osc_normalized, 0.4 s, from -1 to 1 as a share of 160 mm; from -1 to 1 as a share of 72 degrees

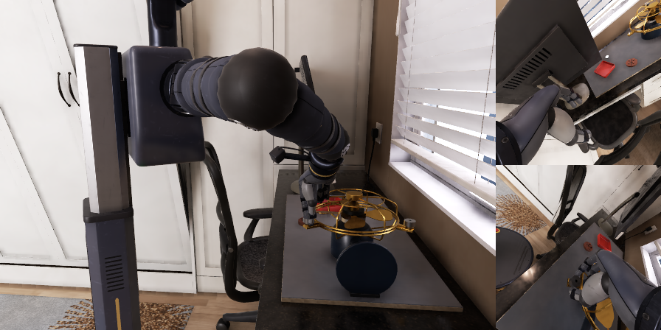R 333 -286 144, 0 0 -100, 36 93 0, 15, tips 14 26 124, 15 67 125, 7 45 63, -10 42 56, -22 42 51. L 409 321 326, 0 0 -100, -87 49 0, 56, tips 15 -11 125, 24 -82 125, 6 -82 125, -10 -40 66, -22 -39 59. Base. Camera -117 -932 454, 41 88 -23, 91 -42 -2

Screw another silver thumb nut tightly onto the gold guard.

[-0.004, -0.001, 0.000, 0.001, -0.001, 0.570, 0.60, 0.000, -0.006, 0.000, 0.000, 0.009, 0.000, 0.000, -0.005, 0.045, 0.001, -0.007, 0.039, 0.001, -0.009, 0.043, 0.000, 0.000, 0.000, 0.000, 0.000, 0.000, -0.17, 0.000, 0.000, 0.000, 0.000, 0.000, 0.000, 0.000, 0.000, 0.000, 0.000, 0.000, 0.000, 0.000, 0.000, 0.000, 0.000, 0.000, 0.000]
